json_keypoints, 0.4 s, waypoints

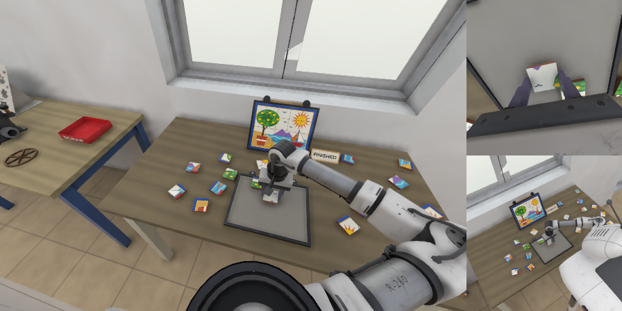R 652 -23 38, 0 0 -100, 0 100 0, 54. Base. Camera 249 21 632, 68 18 -71, 26 -97 0
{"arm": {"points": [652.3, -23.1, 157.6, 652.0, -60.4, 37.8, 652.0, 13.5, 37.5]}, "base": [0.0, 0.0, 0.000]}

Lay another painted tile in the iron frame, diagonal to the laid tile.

{"arm": {"points": [654.5, -23.2, 149.8, 654.3, -56.1, 29.9, 654.3, 8.8, 29.7]}, "base": [-0.2, -0.2, 0.000]}
